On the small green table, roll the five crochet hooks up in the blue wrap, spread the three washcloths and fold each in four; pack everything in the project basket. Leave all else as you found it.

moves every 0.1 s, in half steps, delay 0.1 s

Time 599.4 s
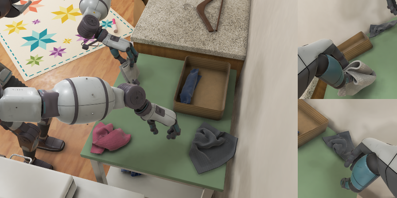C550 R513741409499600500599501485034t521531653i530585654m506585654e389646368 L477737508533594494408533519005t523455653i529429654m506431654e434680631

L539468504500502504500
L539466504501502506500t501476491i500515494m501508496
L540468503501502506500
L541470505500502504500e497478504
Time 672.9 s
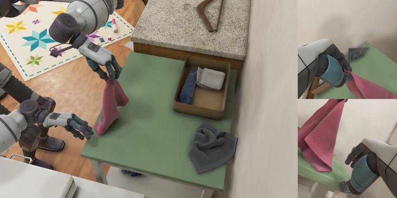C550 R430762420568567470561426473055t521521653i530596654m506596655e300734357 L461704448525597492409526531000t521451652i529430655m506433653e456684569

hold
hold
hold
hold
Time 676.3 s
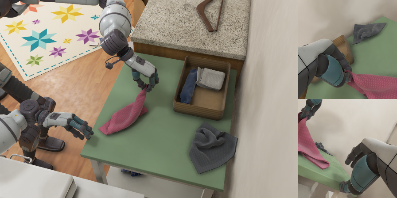C550 R430762420568567470561426473055t521521653i530596654m506596655e300734357 L497737468507600499402507519000t521452652i529430655m506433653e451697588

L522532520500500504500
L520532521500498504500e495508512
L521532523501498506500e496504514
L521532523501500506500e495504512
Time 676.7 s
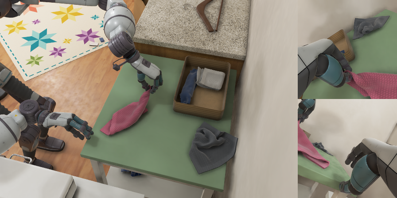C550 R430762420568567470561426473055t521521653i530596654m506596655e300734357 L501745472502600499402503518000t521452652i529430655m506433653e449700591

L520534521501500506500
L520534521501500506500
R500500500 L518536520501500506500
L517532518501500506500
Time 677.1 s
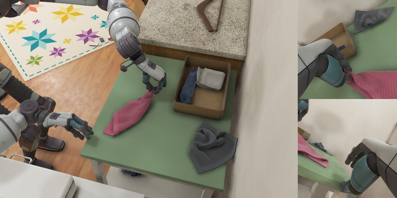C550 R430762420568567470561426473055t521521653i530596654m506596655e300734357 L506752477497600500402497518000t521452652i529431655m506433653e448702593

L515526515501500506500
L510518510
L506512506499500503500
L502506504
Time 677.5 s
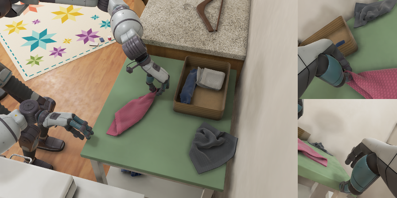C550 R430762420568567470561426473055t521521653i530596654m506596655e300734357 L508757480493600501402493518000t521452652i529431655m506433653e447704594

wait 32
Lm500505498
hold
hold
Li500514494
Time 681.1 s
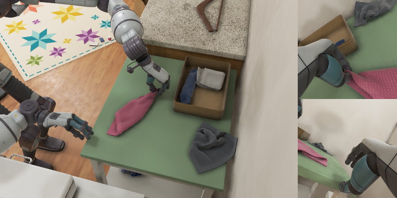C550 R430762420568567470561426473055t521521653i530596654m506596655e300734357 L509758480493600501402493518000t521451652i530431654m506433653e447704594

hold
hold
hold
Li499514495
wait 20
R502496499503500501500t500501500i500499500m500499500 L499496498
R504492498507498501500t500503500i500496500m500497500 L495490496502498499500
R508486498512498501500t500504500i500498500m500498500 L491478491501496497500
R512480496516498500500t500501500 L487470484501496497500e509484491
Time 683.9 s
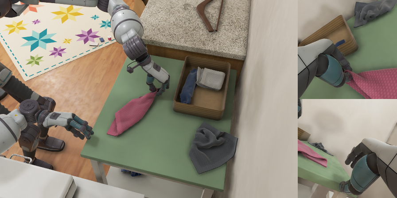C550 R431761420568568472562427472053t522521653i530595654m506594655e300733356 L508757480493600501402493517000t521452652i530431655m506433653e447704594

R515470494519496501500t500501500i500499500m500499500 L483460482500496496500e510480488
R517468493522494502500t500506499i500495499m500497499 L482456478500496496500e509484486
R519466492523496501500t500501500i500499500m500499500 L482454478500494496500e509482484
R518468495523496501500t500502500i500499500m500499500 L480456479500494496500
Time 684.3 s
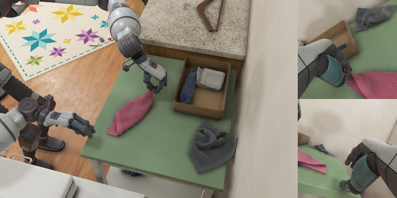C550 R434755419568571483563431464047t522525653i530592654m506592654e301728353 L505749477496600500401496514000t521451652i530431655m506433653e449700592

R520466496522496499500t500506500i500497500m500497500 L482452480502494495500
R521470498522496502500t500501500i500498500m500497500 L482454480503494496500
R520476499522494502500t500502500m500499500 L482454480501492497500
R517482498523494501500t500507499i500495500m500497500e503468485 L482452480501488497500
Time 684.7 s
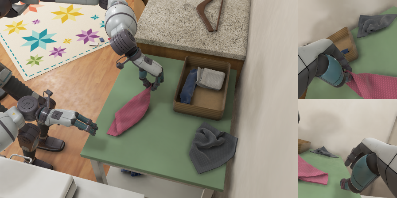C550 R437750419568573496565438456040t522529653i530589654m506590654e303722350 L502741473499600500401499510000t521451652i530431655m506433653e451697587

R515484499523496501500t500499500i500501500m500501500 L483450482501484497500
R516484500523496501500t500503500i500498500m500498500 L482452483501484497500e512474467
R517484502523494501500t500495501i500502501m500500501 L483454484501484497500e512474467
R519484501523494501500 L484450483501482497500e511474465
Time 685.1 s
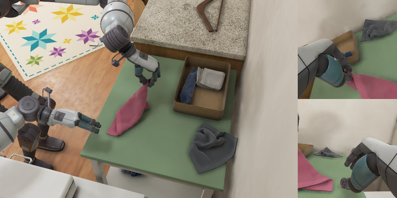C550 R442745420566574512567448447037t522531653i530588654m506589654e303717348 L498729468502600500400502499000t521451652i530431655m506433653e453693581

R520484503523496501500i500501500m500501500 L483452482502482499500
R520482503523496501500t500499500 L486450482502484499500
R520484503523496501500 L483454482502484499500e510458463
R521484500523496501500 L484452483501482497500e511438469
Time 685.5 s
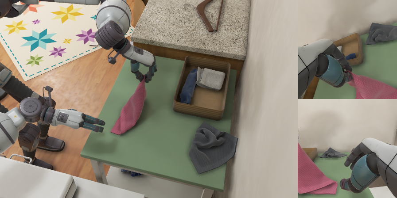C550 R445742421565572525570457442040t522528653i530588655m506588655e304715347 L495720465503600501401503488000t520451652i530431655m506433653e455688573

R519484501523494501500 L484448483501482497500e510428468
R520484503523494501500 L485450485501482497500e507428467
R520484503523496501500 L488450486502478499500e504426461
R520484503523496501500 L492450489502474499500e502428461
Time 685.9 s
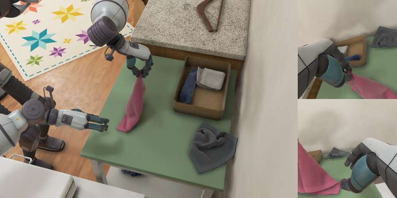C550 R449739422563567540572468439040t522528653i530588654m506589655e306713346 L491710462505600501403505475000t520451652i530431655m506433653e457674567

R520484503523496501500 L493450490500472500500e499432460
R520486503523496501500 L495454491501472502500e495420464
R520486503523494501500 L496454493501472502500e490406464
R521486500523494501500e505496497 L496452493502470499500e486402465
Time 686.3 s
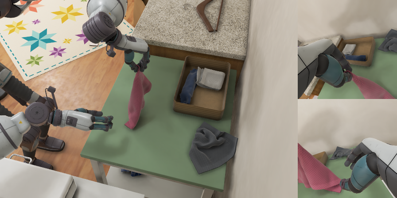C550 R454735424561558554575482436040t522528653i530588654m506589655e307713346 L489699459505600502411505455000t520451652i530431655m506433653e457659559

R520486503523496501500e511500499 L496454493502470499500e481406465
R520484503522496502500e512502501 L498452492500472500500e477410465
R518488504521496500500e510504502 L497456495500474500500e476422468
R515488503518496500500 L498462496500478500500e479438473
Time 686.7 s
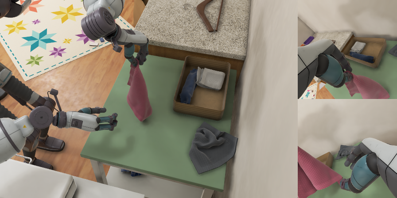C550 R458732425558549565577493437040t522528653i530588654m506589655e310713346 L489689458504600504423506437000t520451652i530431655m506433653e453639552

R511494503512498501500 L498474496500484500500e482454480
R507494501507500501500 L498484496500490500500e486466487
L499494498
L500498500
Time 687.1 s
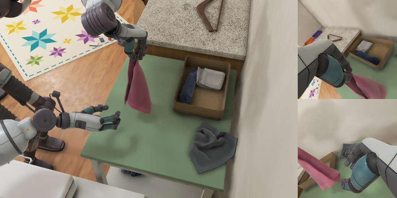C550 R461730425556542571578500438040t522528653i530588654m506589655e311713346 L488683457504600504431506427000t520451652i530431655m506433653e449628547

hold
hold
hold
hold
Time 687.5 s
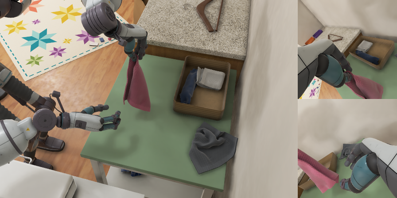C550 R461729425557542571578500438040t522528653i530588654m506589655e311713346 L488683457504600504432506427000t520451652i530431655m506433653e449628547

hold
hold
hold
hold
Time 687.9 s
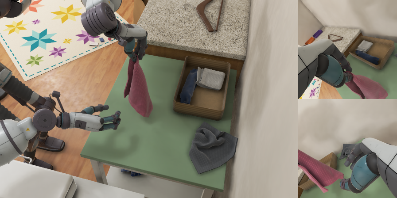C550 R461729425557542571578500438040t522528653i530588654m506589655e311713346 L488683457504600504432506427000t520451652i530431655m506433653e449628547

hold
hold
hold
hold
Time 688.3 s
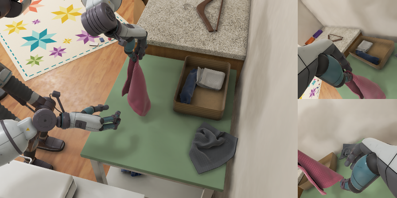C550 R461729425557542571578500438040t522528653i530588654m506589655e311713346 L488683457504600504432506427000t520451652i530431655m506433653e449628547

hold
hold
hold
hold
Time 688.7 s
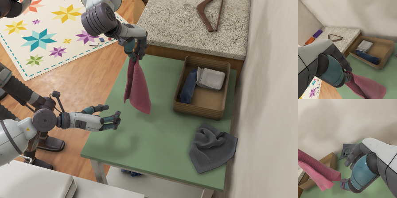C550 R461729425557542571578500438040t522528653i530588654m506589655e311713346 L488683457504600504432506427000t520451652i530431655m506433653e449628547

hold
Lt504481493
hold
hold
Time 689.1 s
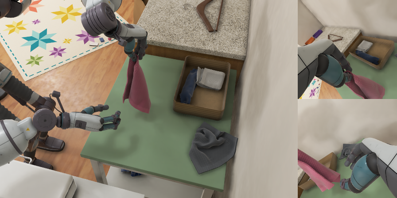C550 R461729425557542571578500438040t522528653i530588654m506589655e311713346 L488683457504600504432506427000t520451652i530431655m506433653e449628547

hold
hold
hold
hold
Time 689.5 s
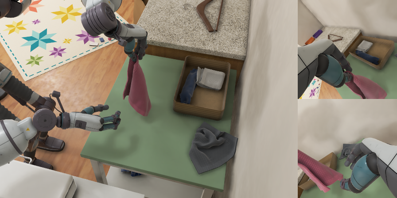C550 R461729425557542571578500438040t522528653i530588654m506589655e311713346 L488683457504600504432506427000t520451652i530431655m506433653e449628547

hold
hold
hold
hold
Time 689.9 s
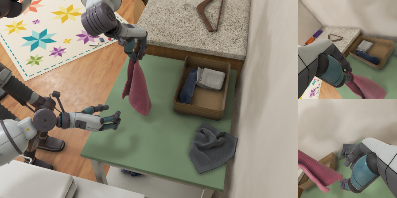C550 R461729425557542571578500438040t522528653i530588654m506589655e311713346 L488683457504600504432506427000t520451652i530431655m506433653e449628547

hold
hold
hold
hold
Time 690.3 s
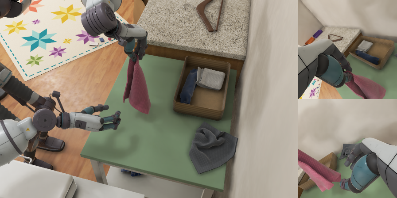C550 R461729425557542571578500438040t522528653i530588654m506589655e311713346 L488683457504600504432506427000t520451652i530431655m506433653e449628547

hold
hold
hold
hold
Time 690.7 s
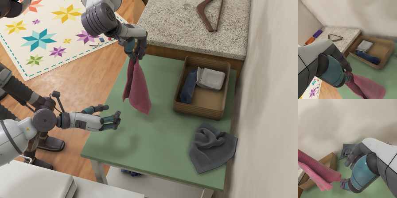C550 R461729425557542571578500438040t522528653i530588654m506589655e311713346 L488683457504600504432506427000t520451652i530431655m506433653e449628547

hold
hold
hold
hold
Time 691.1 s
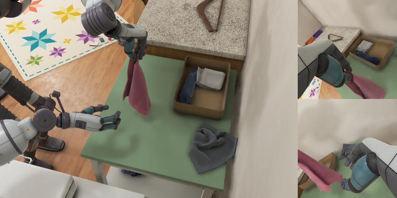C550 R461729425557542571578500438040t522528653i530588654m506589655e311713346 L488683457504600504432506427000t520451652i530431655m506433653e449628547

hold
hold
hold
Rt500501500
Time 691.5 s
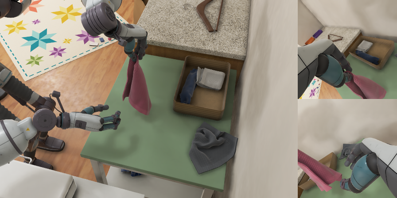C550 R461729425557542571578500438040t522528653i530588654m506589655e311713346 L488683457504600504432506427000t520451652i530431655m506433653e449628547

R500500504t500504500i500497500m500496500
R502502508t500502500i500499500m500499500
R503504514502498499500t500507498i500496499m500498499
R506506520t500501500i500498500m500498500
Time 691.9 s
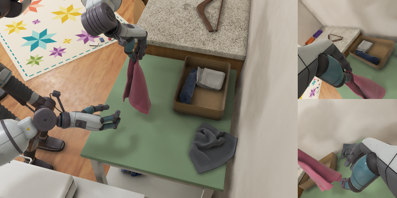C550 R461730426557542571578500438036t522530653i530587654m506586655e312714346 L488683457504600504432506427000t520451652i530431655m506433653e449628547

R507508526502500499500t500502500m500498500
R509508529t500507499i500496500m500497500
R507508530502500499500t500499500i500499500m500499500
R508508532
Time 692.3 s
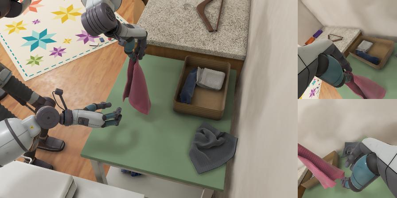C550 R462731430556541572579500438031t522533653i530585654m506585654e314720349 L488683457504600504432506427000t520451652i530431655m506433653e449628547

R508510532502500499500
R507508530504500498500
R507508530
R507508530501500497500e517528518
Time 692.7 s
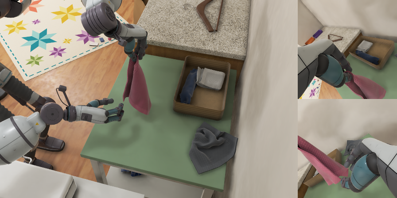C550 R464733437557540572579500438031t522532653i530583654m506584654e318728353 L488683457504600504432506427000t520452652i530431655m506433653e449628547

R508508528
R506508524502500499500
R505506518
R503502510
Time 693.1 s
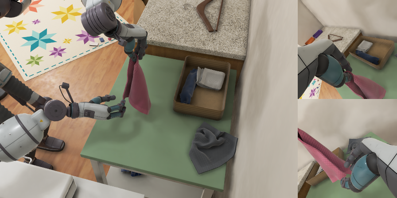C550 R466734444557538573579500438031t522532653i530584654m506584654e321733356 L488683457504600504432506427000t520452652i530431655m506433653e449628547

hold
hold
hold
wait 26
R506500506
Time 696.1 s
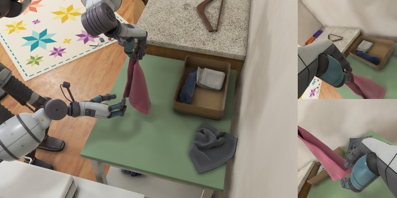C550 R466735445557538573579500438031t522532653i530584654m506584654e322735357 L488683457504600504432506427000t520451652i530431655m506433653e449628547

R512500514499500498500
R515498519
R511498521m500499500
R509500520500490500500t500501500
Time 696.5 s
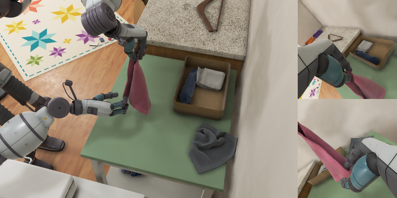C550 R468735447557537573579500438031t522532653i530584654m506584654e325737359 L488683457504600504432506427000t520451652i530431655m506433653e449628547

R507500517500482500500t500506499i500497499m500498499
R506498515t500502500i500498500m500499500
R504500516500496500500t500501500i500499500
R503500519500498500500t500506499i500496500m500497500
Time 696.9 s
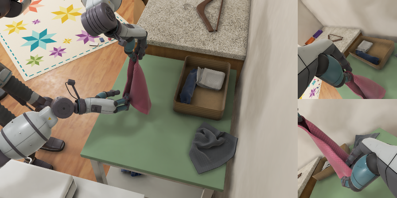C550 R470735452551537577583500445027t522535652i530582654m506582654e328735358 L488683457504600504432506427000t520451652i530431655m506433653e449628547

R503500514t500500501i500499501m500498501e513502502
R504500507t500502501i500497501m500496501
R504500503t500501501i500496500m500496500
R505498497t500504500i500494500m500494500
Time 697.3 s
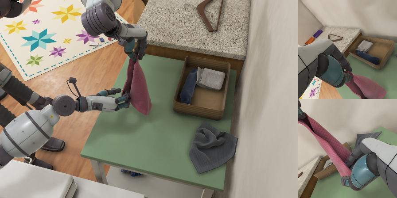C550 R470734454551537577584500445022t522537653i530579655m506579655e331736359 L488683457504600504432506427000t520451652i530431655m506433653e449628547

R505500497t500505500i500494500m500494500
R505500497t500504500i500495500m500495500
R505500497t500504500i500494500m500495500
Rt500504500i500494500m500494500
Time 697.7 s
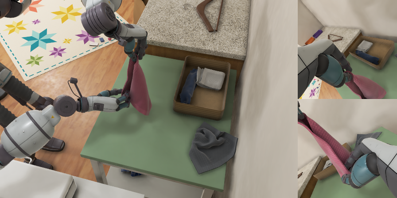C550 R471734454551537577584500445010t522542653i530572655m506572655e331736359 L488683457504600504432506427000t520451652i530431655m506433653e449628547

R502500499t499504500i500494500m500494500
Rt499504500i500493500m500494500
Rt500505500i500493499m500494499
Rt500507499m500494499
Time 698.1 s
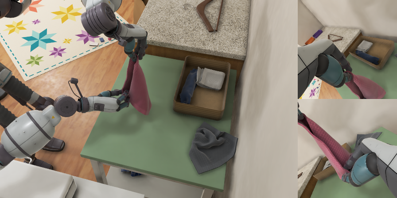C550 R472734453551537577584500445002t522544654i530567656m506566655e332736359 L488683457504600504432506427000t520451652i530431655m506433653e449628547

Rt500509497i500492497m500496498
Rt501518494i499486495m500494497
Rt502526491i499482493m501492496
Ri499482493m501492496
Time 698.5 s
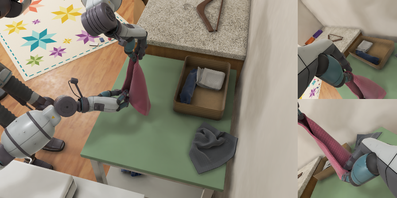C550 R472734454551537577584500445000t522544654i530565656m506563655e332736359 L488683457504600504432506427000t520451652i530431655m506433653e449628547

hold
hold
hold
hold
hold
